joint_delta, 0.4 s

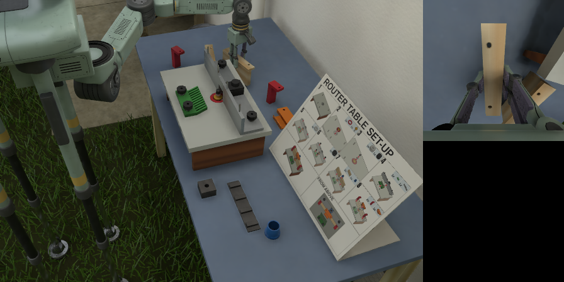R joints -62 101 94 77 79 88 59, 781 242 84, 0 0 -100, -96 -29 0, 31. Torso joints 612. Base. Camera 249 -1058 1030, 22 67 -71, 95 -30 1

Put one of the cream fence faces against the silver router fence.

R540549462504461546470490 B500500500
